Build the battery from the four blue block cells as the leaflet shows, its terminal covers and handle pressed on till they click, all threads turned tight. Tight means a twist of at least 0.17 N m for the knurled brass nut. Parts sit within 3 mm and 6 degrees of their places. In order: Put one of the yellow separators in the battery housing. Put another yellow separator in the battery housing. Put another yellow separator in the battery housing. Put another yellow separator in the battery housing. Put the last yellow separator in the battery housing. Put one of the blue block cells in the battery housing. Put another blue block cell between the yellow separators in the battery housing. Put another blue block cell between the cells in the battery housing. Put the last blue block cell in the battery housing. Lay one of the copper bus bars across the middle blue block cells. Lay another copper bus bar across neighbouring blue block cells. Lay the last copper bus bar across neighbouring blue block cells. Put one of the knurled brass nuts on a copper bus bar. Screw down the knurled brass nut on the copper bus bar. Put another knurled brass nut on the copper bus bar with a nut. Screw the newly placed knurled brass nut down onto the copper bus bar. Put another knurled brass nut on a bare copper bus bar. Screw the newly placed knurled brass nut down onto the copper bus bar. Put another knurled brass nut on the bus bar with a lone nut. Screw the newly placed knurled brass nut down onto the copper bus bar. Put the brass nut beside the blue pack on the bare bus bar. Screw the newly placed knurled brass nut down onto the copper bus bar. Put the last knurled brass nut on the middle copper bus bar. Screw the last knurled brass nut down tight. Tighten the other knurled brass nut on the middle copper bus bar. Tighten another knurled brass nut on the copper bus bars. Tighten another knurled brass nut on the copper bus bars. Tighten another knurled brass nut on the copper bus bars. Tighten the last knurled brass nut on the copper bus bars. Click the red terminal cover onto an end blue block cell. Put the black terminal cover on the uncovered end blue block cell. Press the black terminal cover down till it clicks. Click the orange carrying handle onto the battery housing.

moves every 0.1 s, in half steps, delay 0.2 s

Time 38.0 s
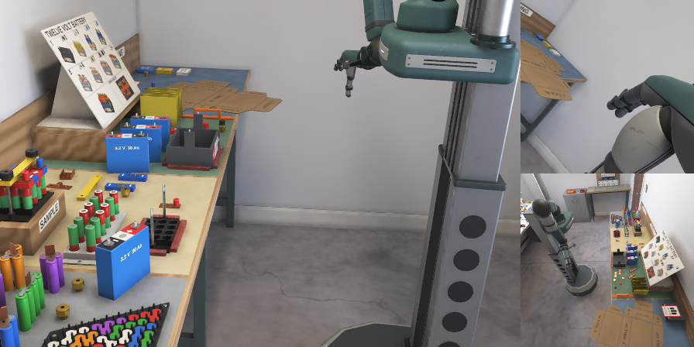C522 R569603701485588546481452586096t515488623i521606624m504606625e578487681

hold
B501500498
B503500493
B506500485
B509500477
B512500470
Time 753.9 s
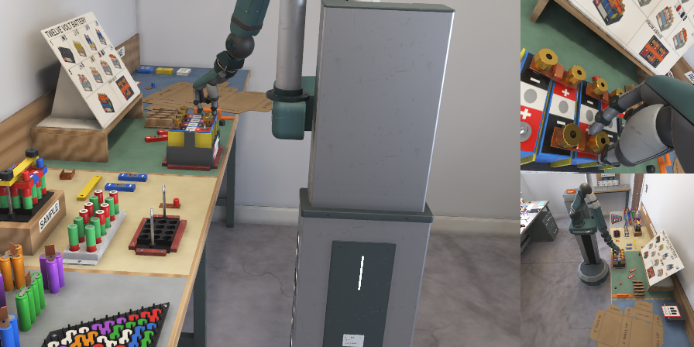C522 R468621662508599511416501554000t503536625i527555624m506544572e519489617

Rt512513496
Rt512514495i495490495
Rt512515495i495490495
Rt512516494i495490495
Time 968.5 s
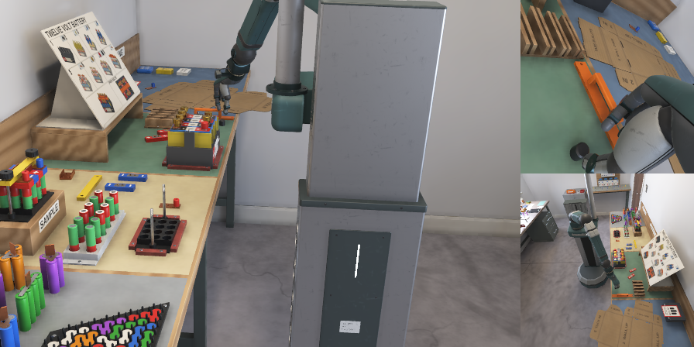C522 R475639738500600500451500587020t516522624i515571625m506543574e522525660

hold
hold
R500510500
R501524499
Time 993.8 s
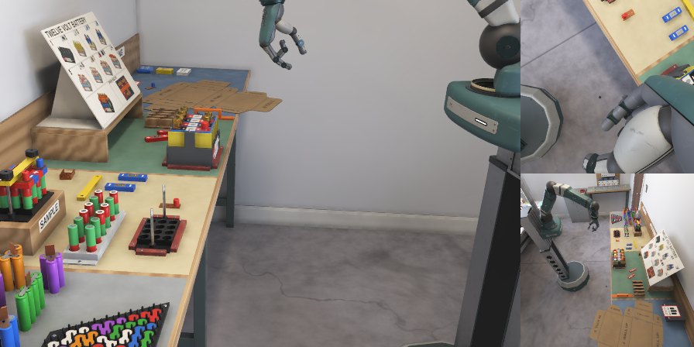C522 R524572619571570507433571480020t515522624i515572626m506543574e585487597

hold
hold
hold
hold
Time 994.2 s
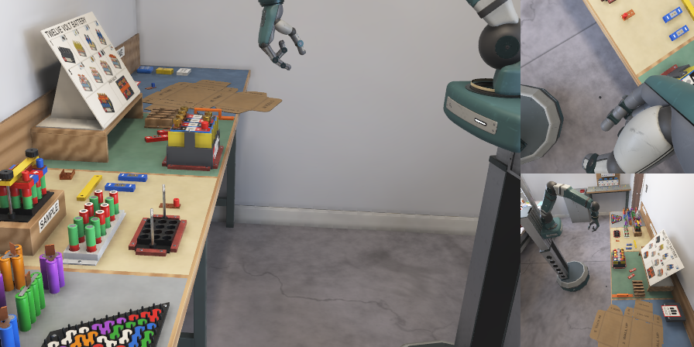C522 R523572619572569507433571481020t515522624i515572626m506543574e584487597

hold
R500510500502498504500
R499524501502496510500
R497542503506494517500
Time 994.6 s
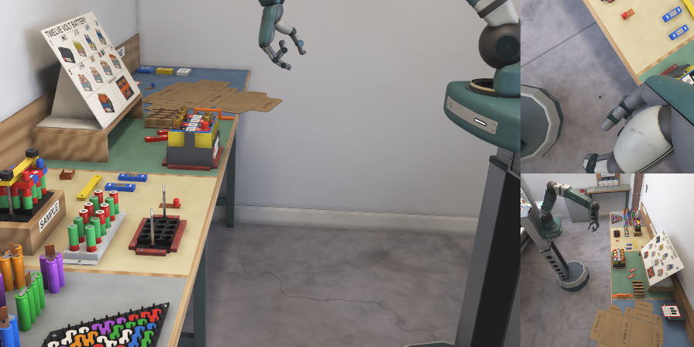C522 R524572619572569507433571481020t515522624i515572626m506543574e584487597

R499556504508492524500
R499576504510490531500
R497590506513488536500
R496600507516486539500
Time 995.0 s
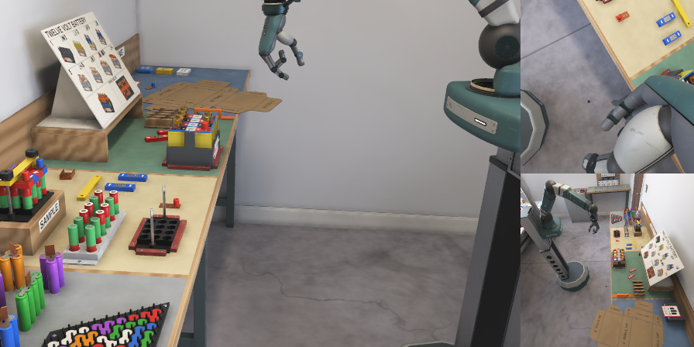C522 R523580620563577513426564480020t515522624i515572626m506543574e587485596

R496604507517486540500
R497606506518486542500
R497606506520486540500
R496608504521486539500
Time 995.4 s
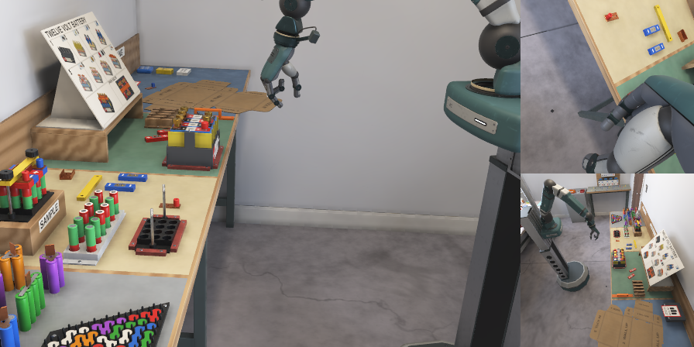C522 R521598622543587524415548479020t515522624i515572626m506543574e588484596

R496610504521486539500
R496608504523488540500
R497602506523488537500
R499590504520490532500
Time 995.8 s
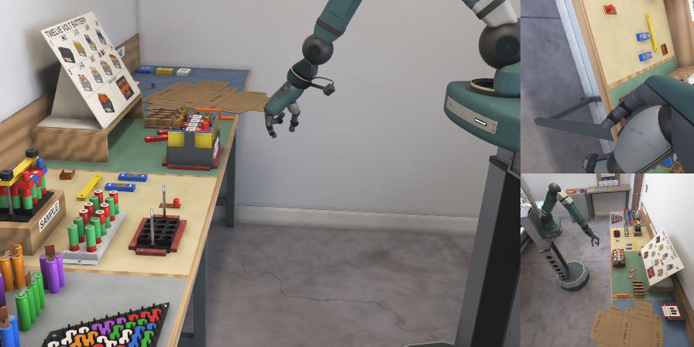C522 R519624624511591541406523474020t515522624i515572626m506543574e580491599

R499574501517492526500
R499554501512494519500
R499536501508496512500
R499520501504498507500
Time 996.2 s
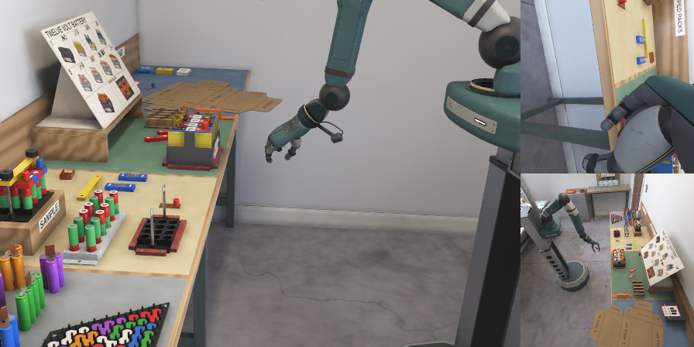C522 R518642626487584553405505470020t515522624i515572626m506543574e568508603

hold
hold
hold
R500500500
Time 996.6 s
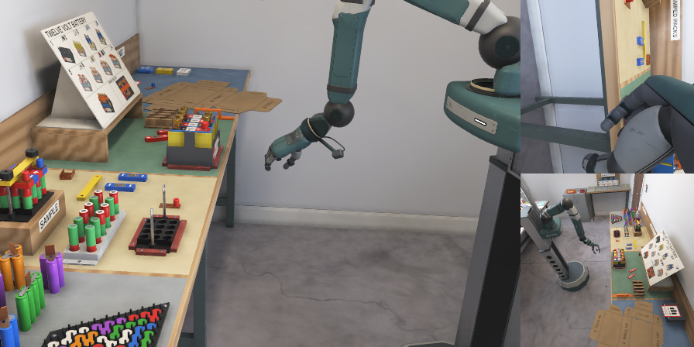C522 R517647626482580556405501468020t515522624i515572626m506543574e564515605

R500506500e500506500
R500514500e500514500
R500522500e501522499
R500528500e501528499
R500534500e500534500
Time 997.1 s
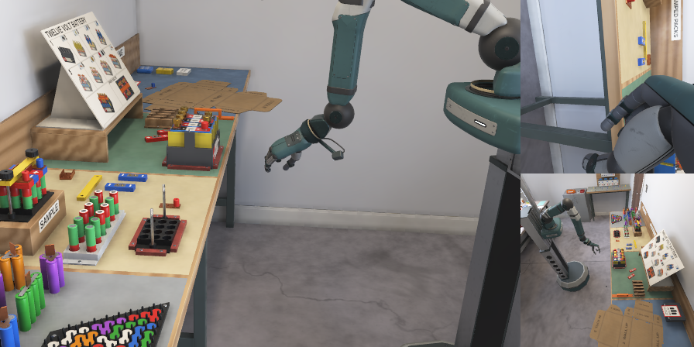C522 R517648626482580556405501468020t515522624i515572626m506543574e564516605

R500542500e499540501
R500550500e497548500
R500554500e496554502
R500548500e499548501
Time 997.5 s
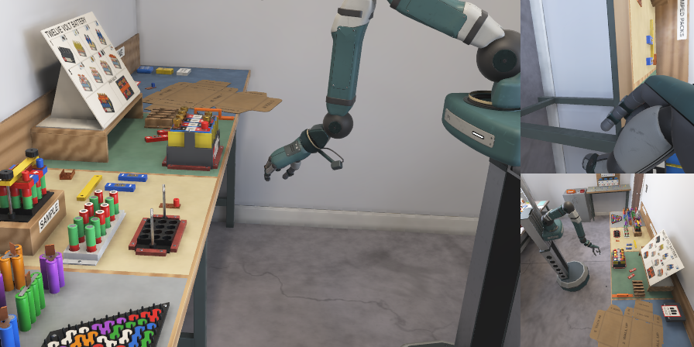C522 R517656626482581556405501468020t515522624i515572626m506543574e564523605

R500544500e500544500
R500544500e500544500
R500542500e500542500
R500542500e500540500
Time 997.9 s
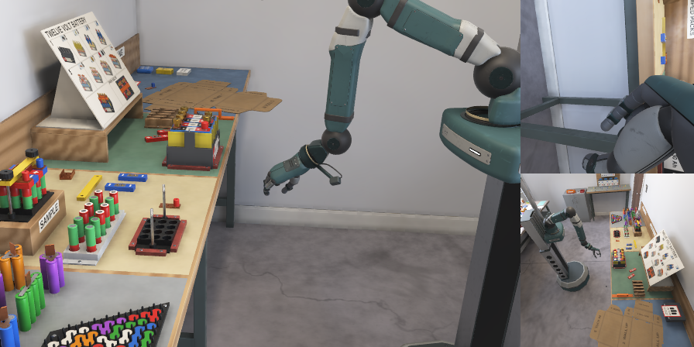C522 R517666626482580556405501468020t515522624i515572626m506543574e564534605

R500542500e500542500
R500542500e500542500
R500538500e501538499
R500540500e500540500
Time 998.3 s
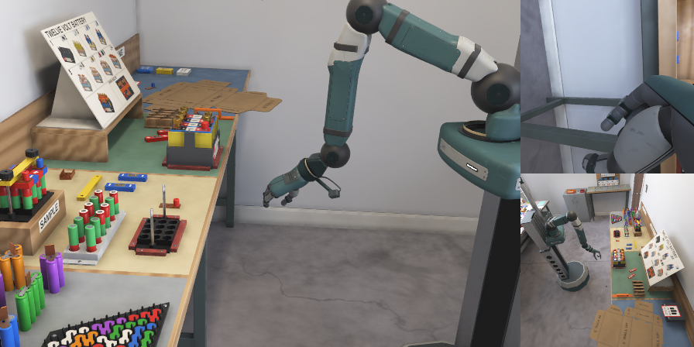C522 R517675626482580556405501468020t515522624i515572626m506543574e564543605

R500542500e500542500
R500542500e500542500
R500540500e501540499
R501542499e500542500
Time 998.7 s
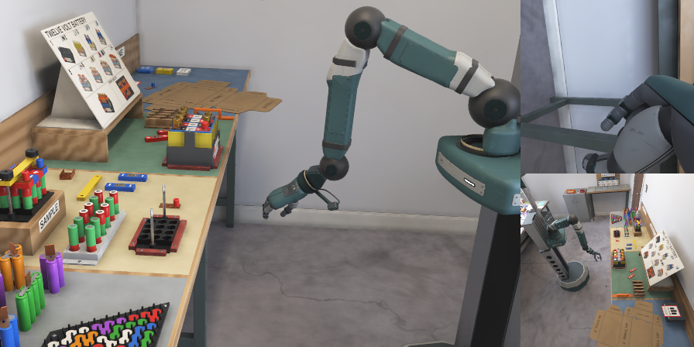C522 R517684626482580556405501468020t515522624i515572626m506543574e564552605

R500544500e500544500
R500546500e500546500
R500548500e500546500
R500544500e500544500
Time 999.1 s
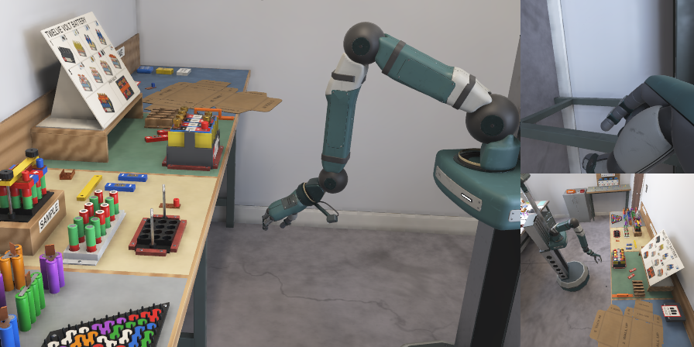C522 R517693626482580556405501468020t515522624i515572626m506543574e564561605

R500540500e501540499
R500544500e500544500
R500544500e500544500
R500542500e500542500
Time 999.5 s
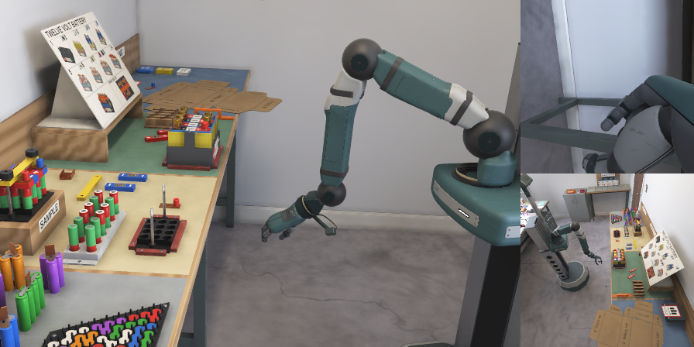C522 R517702626482580556405501468020t515522624i515572626m506543574e564570605

R500542500e500542500
R500542500e500542500
R500542500e500542500
R500542500e500542500
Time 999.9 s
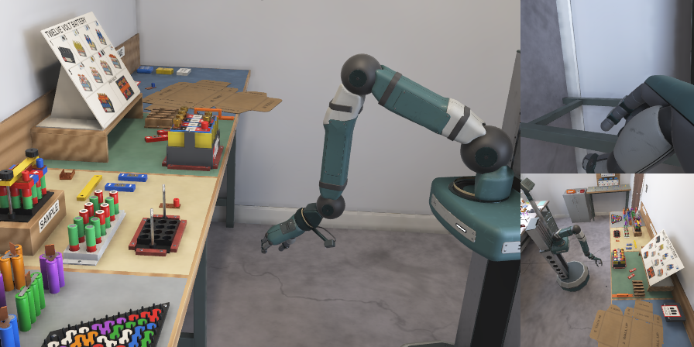C522 R517711626482580556405501468020t515522624i515572626m506543574e564579605

R500542500e500542500
R500542500e500542500
R500540500e500540500
R500540500e500540500
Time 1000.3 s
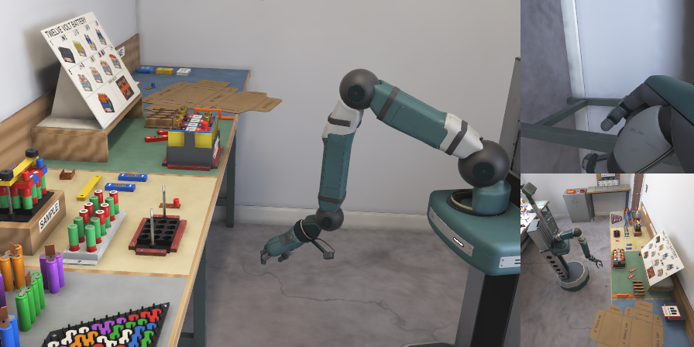C522 R517720626482580556405501468020t515522624i515572626m506543574e564588605

R500540500e500540500
R500538500e503538500
R500532500e506532497
R500524500e504524498
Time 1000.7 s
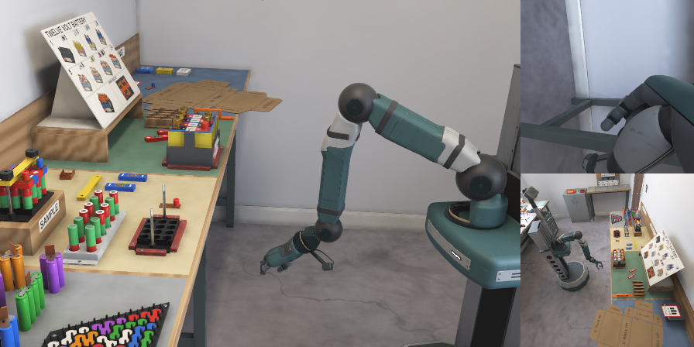C522 R517728626482580556405501468020t515522624i515572626m506543574e564597605

R500516500e503516500
hold
hold
R500502500
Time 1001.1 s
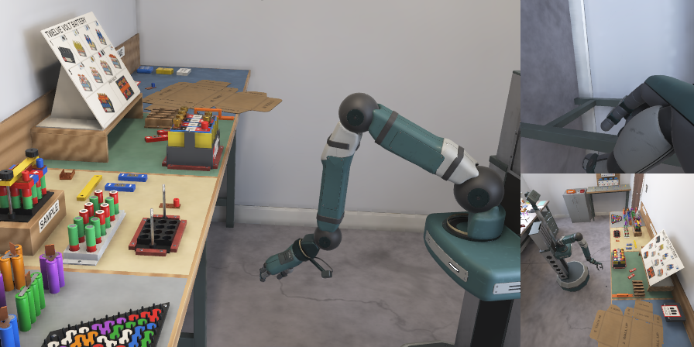C522 R517734626482580556405501468020t515522624i515572626m506543574e564602604

hold
hold
hold
R500502500
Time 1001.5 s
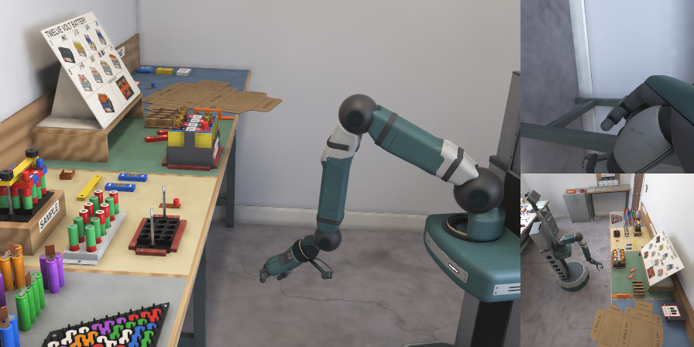C522 R517735626482581556405501468020t515522624i515572626m506543574e564602605

R500506500e500506500
R500514500e500514500
R500522500e500522500
R500528500e500528500
R500536500e500536500
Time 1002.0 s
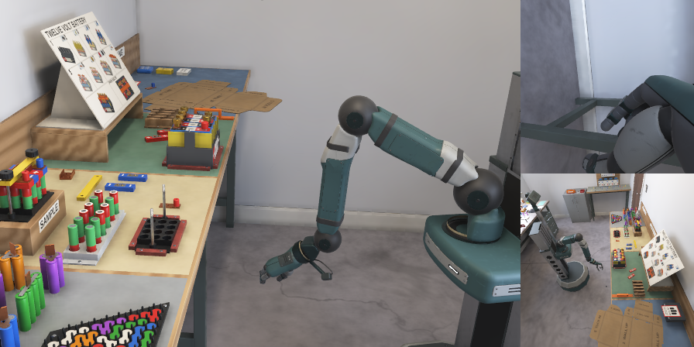C522 R517736626482581556405501468020t515522624i515572626m506543574e564604605

R500544500e500542500
R500550500e499548501
R500554500e496552502
R500548500e499548501
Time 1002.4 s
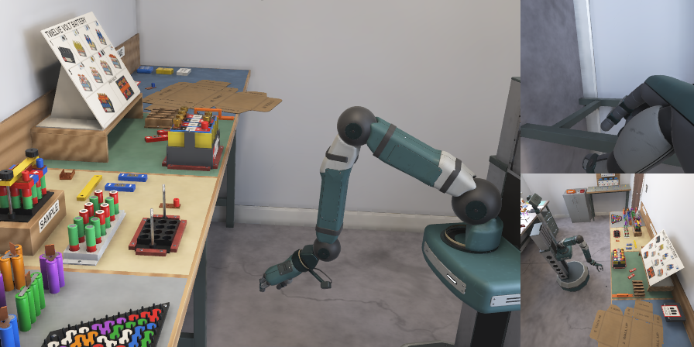C522 R517744626482581556405501468020t515522624i515572626m506543574e564611605

R500546500e500544500
R500544500e500544500
R500546500e500544500
R500544500e500544500
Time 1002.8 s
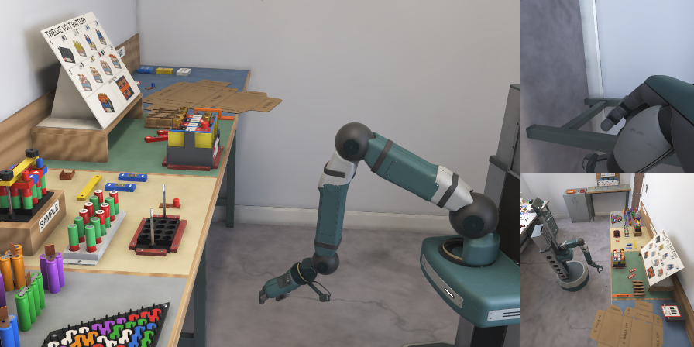C522 R517754626482580556405501468020t515522624i515572626m506543574e564622605

R500544500e500544500
R500542500e500540500
R500540500e500540500
R500538500e500538500
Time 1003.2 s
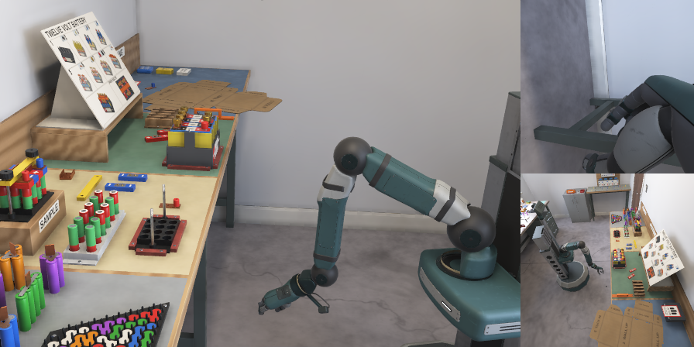C522 R517764626482580556405501468020t515522624i515572626m506543574e564631605

R500538500e500538500
R500540500e500540500
R500542500e500540500
R500540500e500540500
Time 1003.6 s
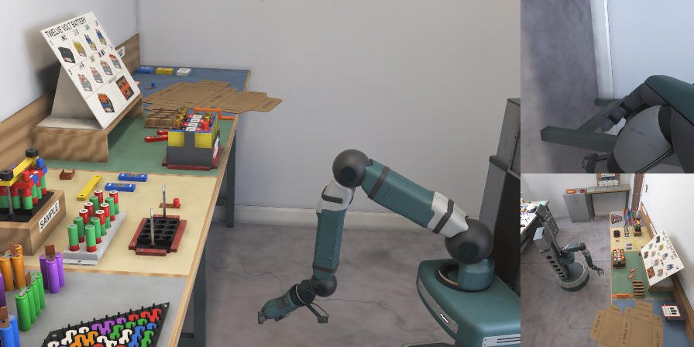C522 R517772626482580556405501468020t515522624i515572626m506543574e564640605

R500540500e500540500
R500540500e500540500
R500540500e500540500
R500540500e500540500
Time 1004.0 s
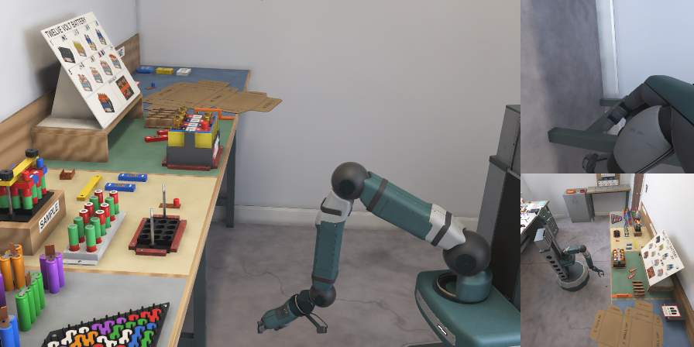C522 R517781626482580556405501468020t515522624i515572626m506543574e564648605

R500540500e500538500
R500540500e500538500
R500538500e500538500
R500538500e501538499
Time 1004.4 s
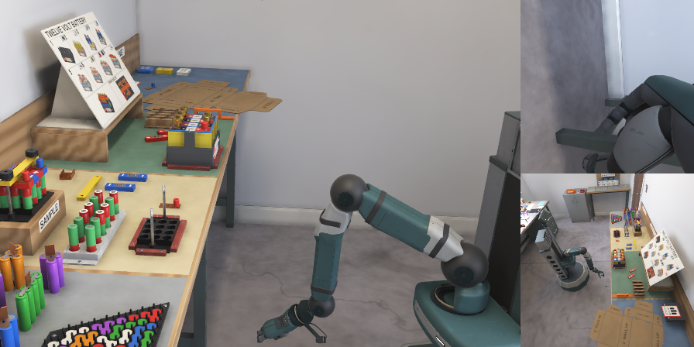C522 R517789626482580556405501468020t515522624i515572626m506543574e564657605

R500540500e501540499
R500542500e500542500
R500542500e500542500
R500544500e500544500
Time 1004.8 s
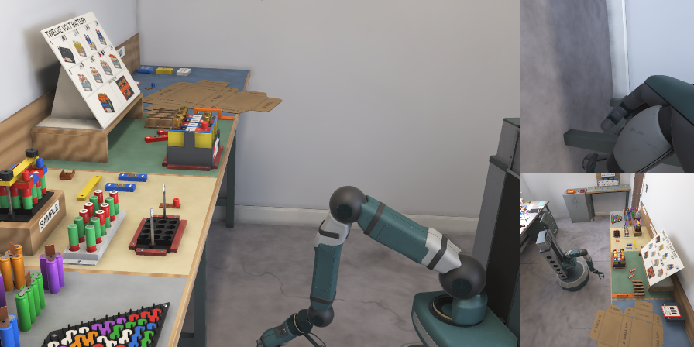C522 R517797626482580556405501468020t515522624i515572626m506543574e564665605

R500544500e500544500
R500542500e500542500
R500542500e500540500
R500542500e500540500
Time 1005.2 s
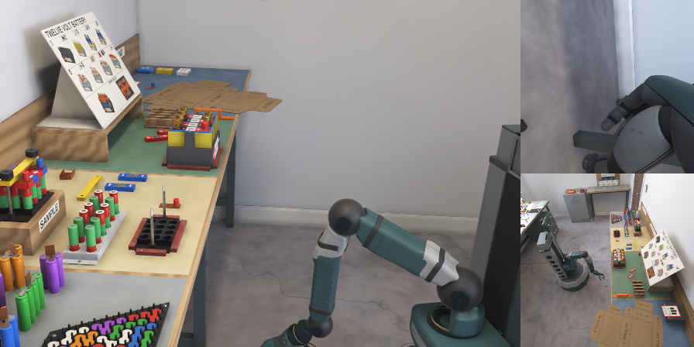C522 R517807626482580556405501468020t515522624i515572626m506543574e564674605

R500540500e500540500
R500540500e500540500
R500536500e503536500
R500530500e506530497
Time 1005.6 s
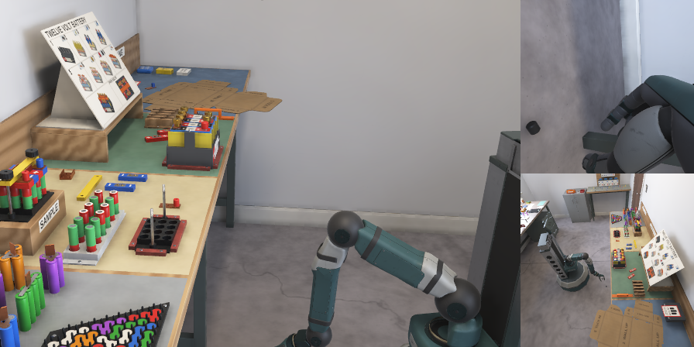C522 R517815626482580556405501468020t515522624i515572626m506543574e564683605

R500522500e504524498
R500516500e503516500
hold
hold
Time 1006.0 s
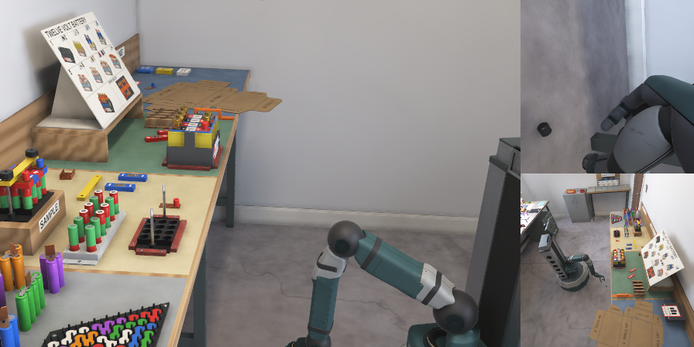C522 R517822626482580556405501468020t515522624i515572626m506543574e564690605

hold
hold
hold
R493518504
R485536510501500501500
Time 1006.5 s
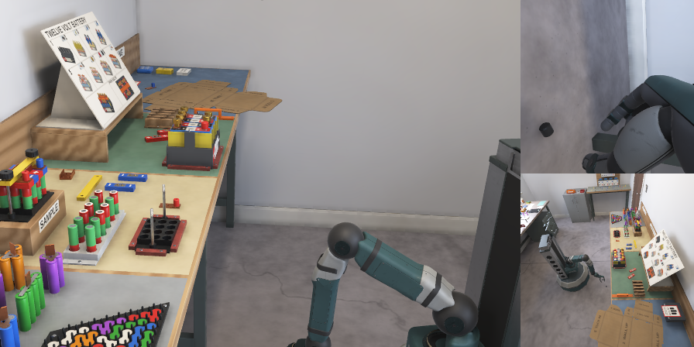C522 R517823626482580556405501468020t515522624i515572626m506543574e565690604

R477556516503500500500
R470568521504498501500
R466576525506498503500
R467574524
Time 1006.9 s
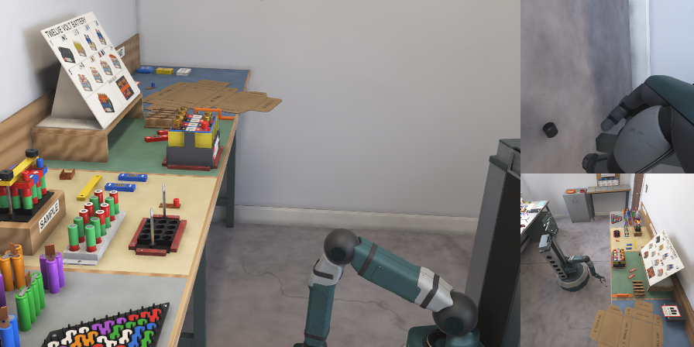C522 R514829628481580557405501468020t515522624i515572626m506543574e562697606

R474560519504500501500
R481542515
R489522506
hold
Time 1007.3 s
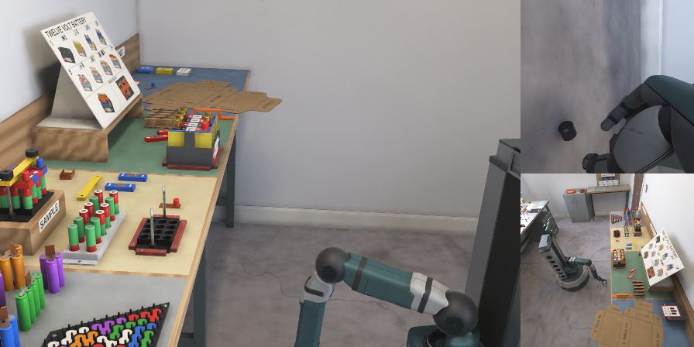C522 R508843633480578559405501468020t515522624i515572626m506543574e558713609

R499500499
hold
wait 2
R501520496
R503540491500498500500
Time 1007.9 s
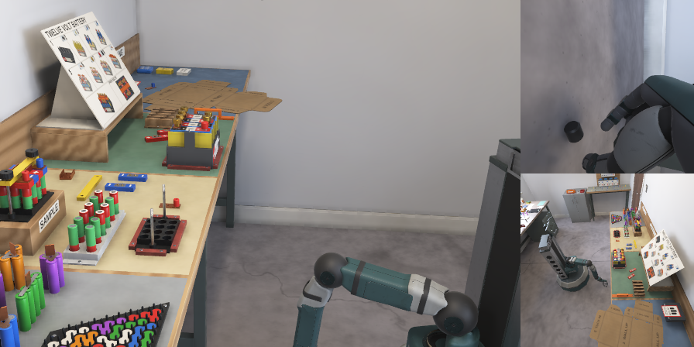C522 R506847634480578560405501468020t515522624i515572626m506543574e558717609

R503546491
R500536494
R500520497
R500508500
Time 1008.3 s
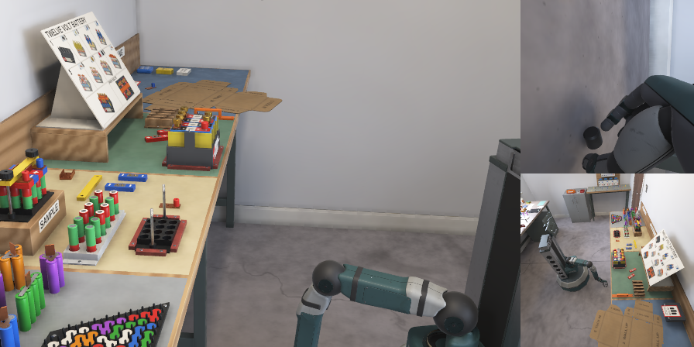C522 R507854633480578560406501467020t515522624i515572626m506543574e557723609

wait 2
Rt500504500i500493499
hold
Rt500504500i500494500
Rt500503500i500496500
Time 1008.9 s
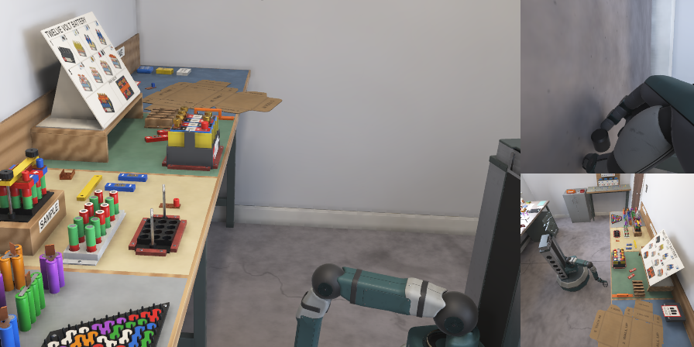C522 R507856633479577560406501467019t515523624i515571626m506543574e557725609

Rt500503500i500495500
Rt500503500i501493499
Rt500504500i501494500
Rt500504500i501494500
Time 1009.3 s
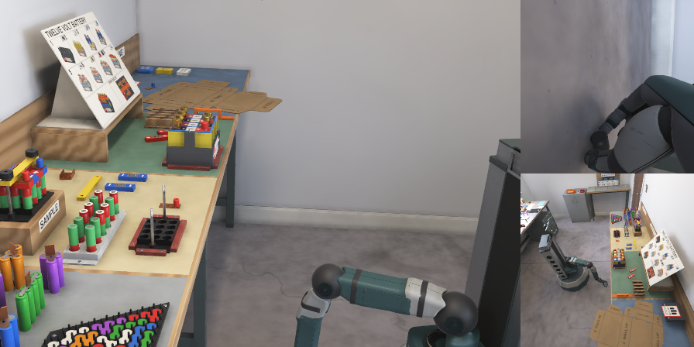C522 R507856633480577560406501467012t515527624i515565626m506543574e557725609

Rt500502500i500497499
Rt500506498i501492497m500500498
Rt501511496i502488495m500500497
Rt500508497i501492497m500500497
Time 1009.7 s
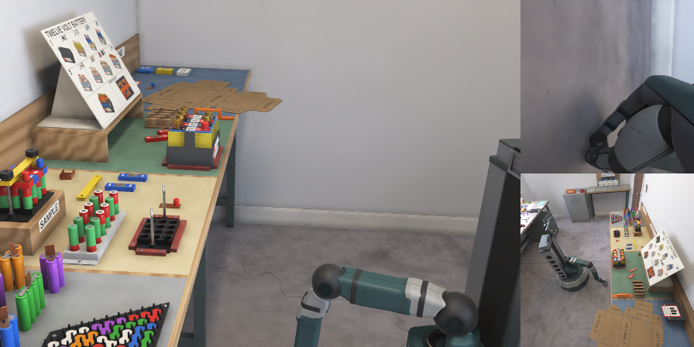C522 R507856633479577560406501467008t515529625i516561626m506543574e557725609

Rt500504499i500496499m500500497
Rm500500497
Rm500500497
Ri501496499m500500497
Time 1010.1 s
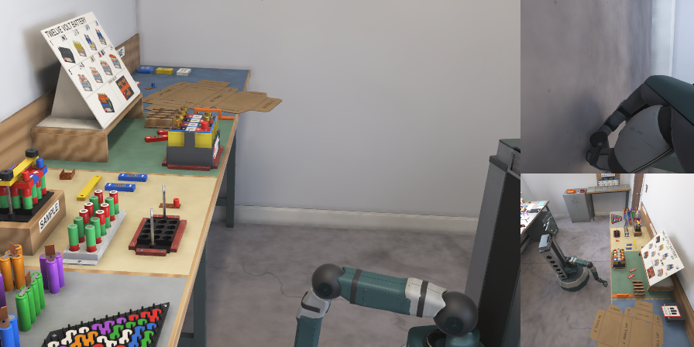C522 R507856633480577560406501467007t515530624i516559625m506544571e557725609

R500500500
Rt501505499m500501498
hold
hold
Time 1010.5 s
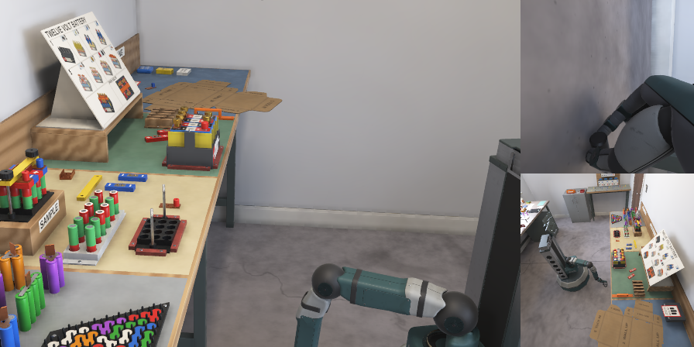C522 R507856633480577560406501467007t515529624i516559625m507544567e557725609

R499502499
hold
Rt500506499m500500499
Rt501508498i501495498m500500498
Rt501509498i501494498
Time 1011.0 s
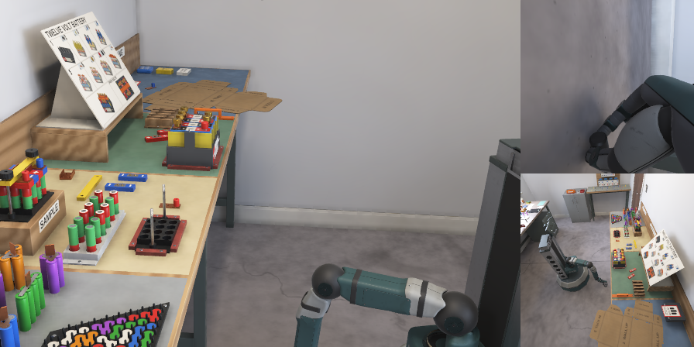C522 R507856633479577560406501467008t515529624i516559625m507545566e557725609

R500492500t501511497i501492497m500500498
R500476500t501512497i501490497
R501454499t501510497i501491497
R507438496t501505499i501495499
R514428494t501503499i501496498
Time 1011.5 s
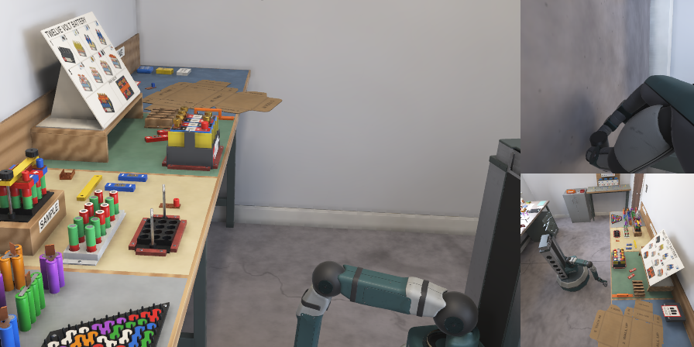C522 R507852633479577560406501467006t516531624i516560625m507545563e557723609

R520420494t500504499i501495498m500500501
R527410492t500506499i501493498
R531396490t500508498i501492498m499500500
R534388490t500509498i501491498m500500499
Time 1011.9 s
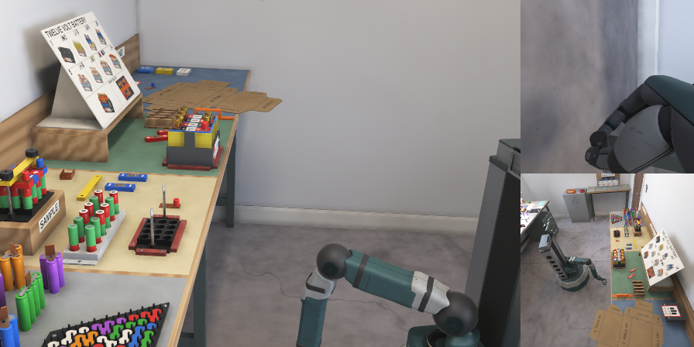C522 R510837631479577560406501467007t516530624i516560625m507545564e559708608

R535384489t501510497i502490496
R536384487t501511497i502489496
R535384489
R534392490
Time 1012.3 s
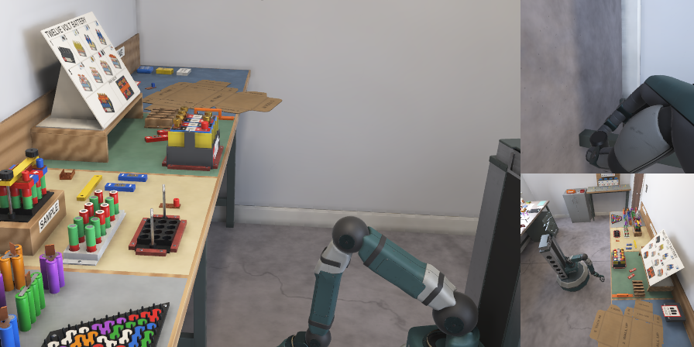C522 R517813628479577560406500467006t516531624i516559625m507545563e567686605

R529406492
R522428494
R517448497
R510468498t501507498i500493498
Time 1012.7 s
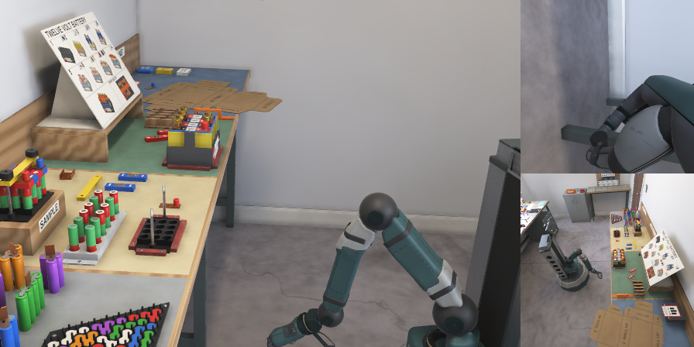C522 R524792626479577560406500466006t516531624i516559625m507545563e583665599

Rt501504499i500496499
Rm500500501
Rt501504499
Rm500500502
